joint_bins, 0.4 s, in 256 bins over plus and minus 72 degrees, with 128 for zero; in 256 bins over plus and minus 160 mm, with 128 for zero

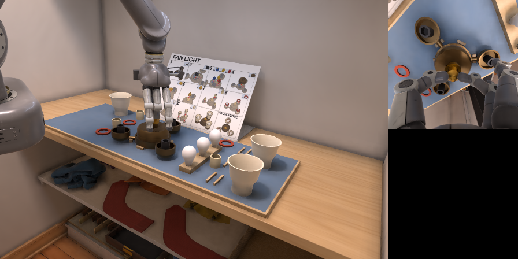R joints -45 35 -32 114 17 45 91, 527 154 113, 0 0 -100, -31 -95 0, 18, tips 0 -22 158, 30 95 176, 0 19 160, -30 97 175. Torso joints 790. Base. Camera 77 -646 440, 57 73 -38, 80 -60 6

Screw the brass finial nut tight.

119 131 117 129 138 131 162 7 128 128 128 128 127 128 128 128 127 128 128 128 128 128 128 128
